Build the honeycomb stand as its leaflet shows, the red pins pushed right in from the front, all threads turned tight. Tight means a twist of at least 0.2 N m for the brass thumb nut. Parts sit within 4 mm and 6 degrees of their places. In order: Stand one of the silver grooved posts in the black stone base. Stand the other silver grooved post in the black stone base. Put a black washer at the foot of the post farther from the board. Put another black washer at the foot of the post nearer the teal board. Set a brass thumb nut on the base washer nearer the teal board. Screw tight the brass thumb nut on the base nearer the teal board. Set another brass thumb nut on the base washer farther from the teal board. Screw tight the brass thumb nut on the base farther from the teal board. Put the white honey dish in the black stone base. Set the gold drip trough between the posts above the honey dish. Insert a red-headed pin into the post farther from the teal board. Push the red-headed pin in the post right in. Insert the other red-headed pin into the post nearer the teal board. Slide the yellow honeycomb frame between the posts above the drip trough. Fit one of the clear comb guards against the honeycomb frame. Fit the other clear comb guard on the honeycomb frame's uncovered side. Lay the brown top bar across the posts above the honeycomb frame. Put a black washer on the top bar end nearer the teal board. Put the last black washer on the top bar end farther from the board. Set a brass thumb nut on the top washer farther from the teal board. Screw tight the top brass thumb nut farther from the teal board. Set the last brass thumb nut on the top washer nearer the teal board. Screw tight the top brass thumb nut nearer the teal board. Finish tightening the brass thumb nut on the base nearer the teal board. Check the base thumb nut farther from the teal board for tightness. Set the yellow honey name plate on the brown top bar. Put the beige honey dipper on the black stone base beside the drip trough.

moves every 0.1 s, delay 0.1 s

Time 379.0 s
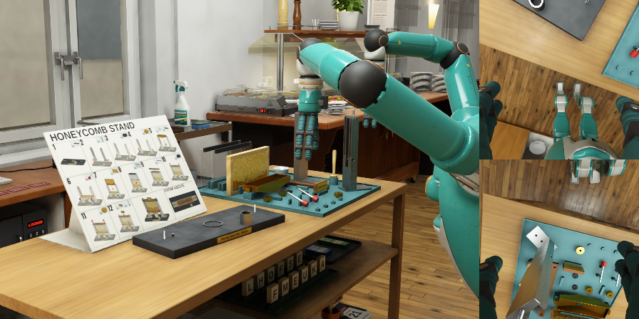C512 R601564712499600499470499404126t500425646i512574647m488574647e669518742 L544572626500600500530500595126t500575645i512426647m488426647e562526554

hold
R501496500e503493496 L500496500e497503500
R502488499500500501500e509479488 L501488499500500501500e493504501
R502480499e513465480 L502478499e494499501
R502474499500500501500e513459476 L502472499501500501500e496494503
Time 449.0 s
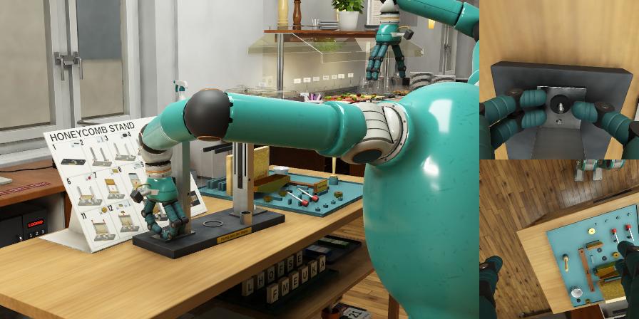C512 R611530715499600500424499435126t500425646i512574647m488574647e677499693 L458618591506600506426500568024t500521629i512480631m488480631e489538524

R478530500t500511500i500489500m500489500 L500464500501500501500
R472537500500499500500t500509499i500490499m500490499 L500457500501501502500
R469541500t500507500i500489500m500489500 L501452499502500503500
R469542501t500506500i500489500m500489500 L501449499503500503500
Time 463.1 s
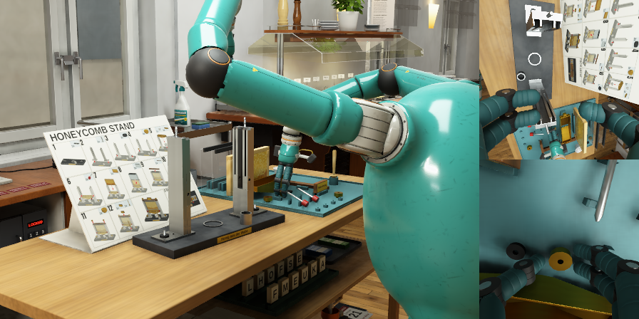C512 R534617709485599505470500404032t500475646i512524646m488524646e612533701 L483534617481595525430469565038t500528629i512473631m488473631e488520541

hold
R500500500t500504500i500497500m500497500
Rt500505500i500496500m500491500
Rt500505500i500496500m500496500
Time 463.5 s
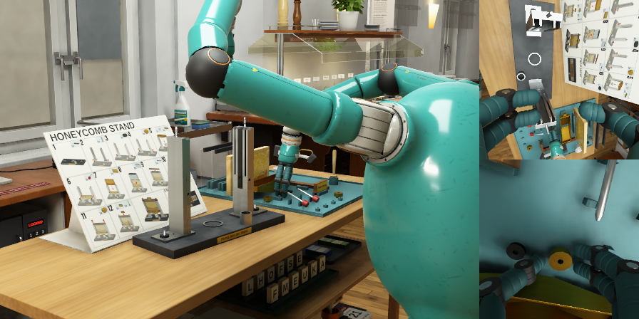C512 R534617709485599505470500404027t500478646i512522646m488521646e612533701 L483534617481595525430469565038t500528629i512473631m488473631e488520541

Rt500505500i500496500m500495500
Rt500505500i500496500m500496500
Rt500501500i500496500
Ri500499500m500501500
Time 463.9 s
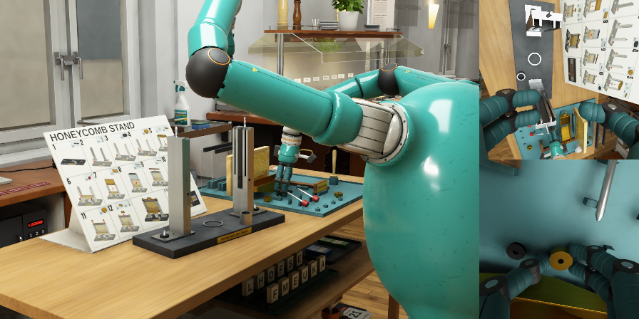C512 R534617709485599505470500404019t500482646i512519647m488517647e612533701 L483534617481595525430469565038t500528629i512473631m488473631e488520541

Rt500509496i500494498m500494497
Rt500519492i500488496m500488495
Rt500522490i500486494m500485494
Rt500514494i500489496m500489496
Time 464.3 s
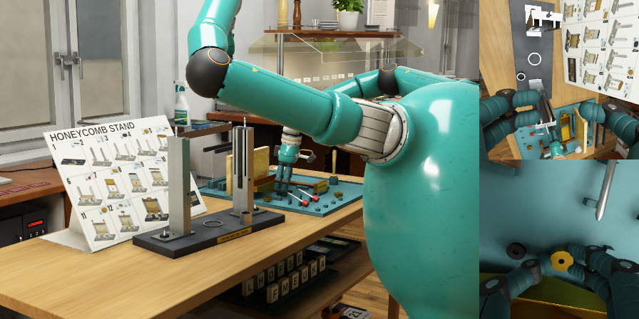C512 R534617709485599505470500404016t500484645i512518646m488517646e612533701 L483534617481595525430469565038t500528629i512473631m488473631e488520541

Rt500513495
hold
hold
R500489499
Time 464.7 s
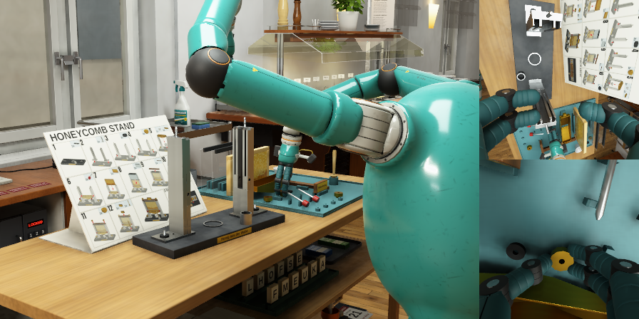C512 R534617709485599505470500404016t500484645i512518646m488517646e612533701 L483534617481595525430469565038t500528629i512473631m488473631e488520541

R498479496500497500500
R492478482500490500500
R487482468500482500500t500512495i500490496m500490497
R484483459500477500500
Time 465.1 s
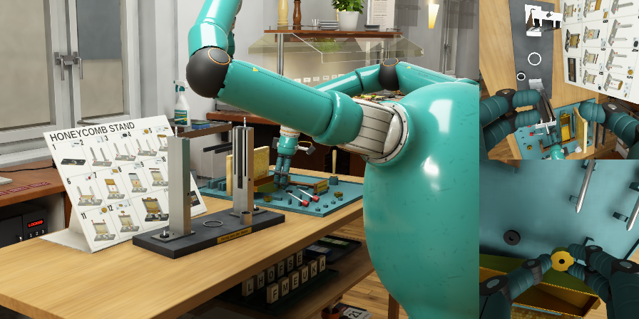C512 R531608701484599502485500401016t500484645i512518646m488517646e611529699 L483534617481595525430469565038t500528629i512473631m488473631e488520541

R483485456500475500500
R482485456500475500500
R482486456499475499500
R482486456499476499500
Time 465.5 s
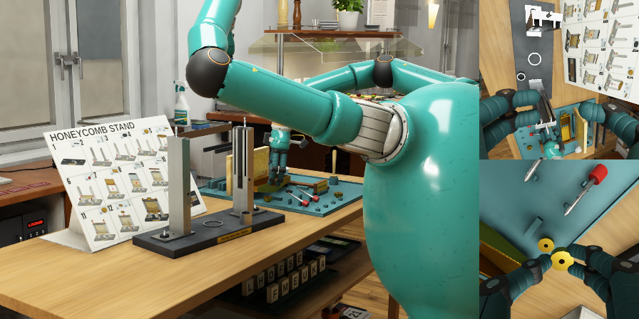C512 R524602684484599498519501402016t500484645i512518646m488517646e606527695 L483534617481595524430469565038t500528629i512473631m488473631e488520541

R482486456500476500500
R482485456500475500500
R482485456499475500500
R483487458499477500500
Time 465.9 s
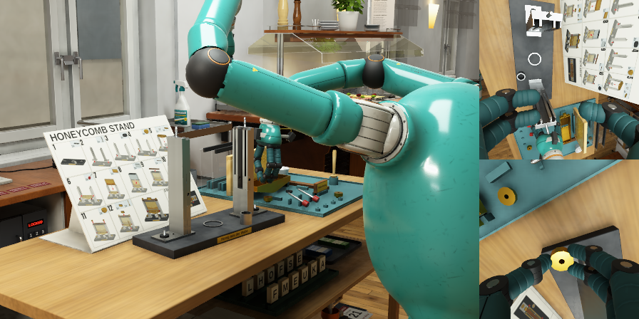C512 R516596664487599492554500416016t500484645i512518646m488517646e596527687 L483534617481595524430469565038t500528629i512473631m488473631e488520541

R485492463500479500500
R491503476500487501500
R496512490499495501500
R500511499
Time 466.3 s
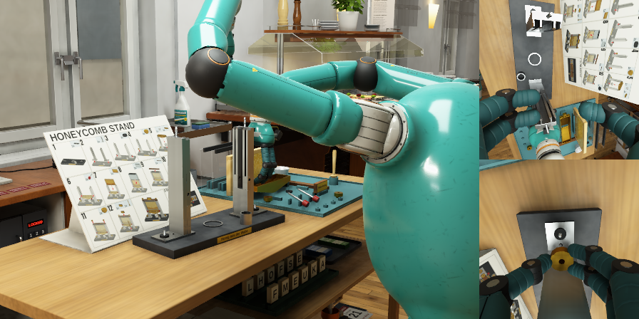C512 R511596650489599488574500432016t500484645i512518646m488517646e588529678 L483534617481595525430469565038t500528629i512473631m488473631e488520541

R500504501500500500500
hold
hold
R500511499
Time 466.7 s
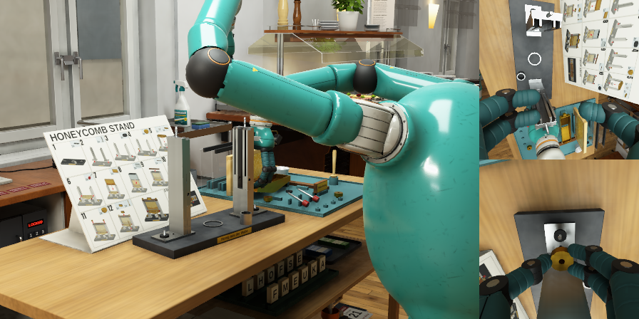C512 R511597650489599488574500432016t500484645i512518646m488517646e588530678 L483534617481595525430469565038t500528629i512473631m488473631e488520541

R499521500
R499522500
R499517500
R500513499
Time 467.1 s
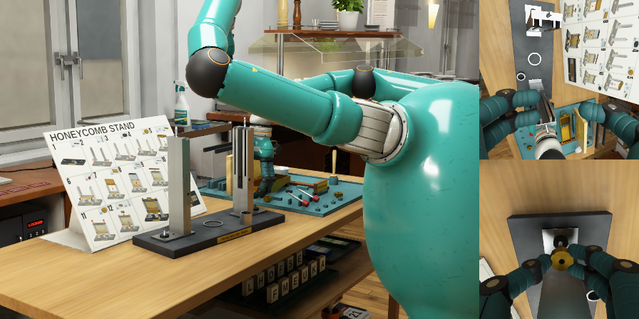C512 R510605650489599488574500432016t500484645i512518646m488517646e587534678 L483534617481595524430469565038t500528629i512473631m488473631e488520541

R500510500
R500508500
R500507500
Ri500489496m500489496
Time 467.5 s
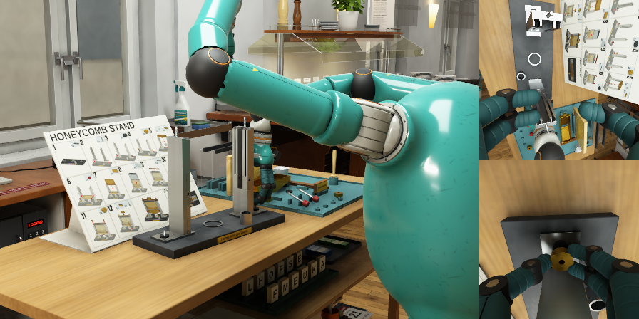C512 R510608650489599488573500432016t500484645i512517646m488517646e587536678 L483534617481595525430469565038t500528629i512473631m488473631e488520541

Rt500515494i500487496m500487495
Rt500518492i500485495m500484494
Rt500520491i500484494
hold
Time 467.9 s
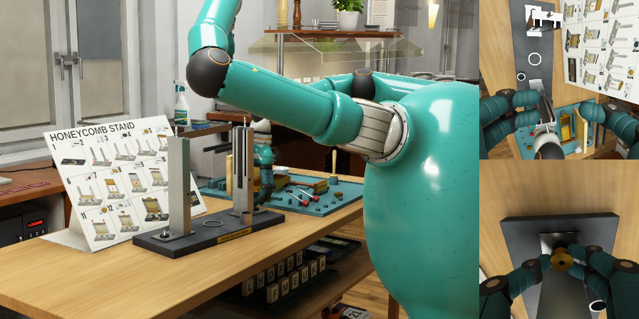C512 R510608650489599488573500432015t500484645i512517645m488516646e587536678 L483534617481595524430469565038t500528629i512473631m488473631e488520541

R501497501
R501490501
R500482500
R500478500
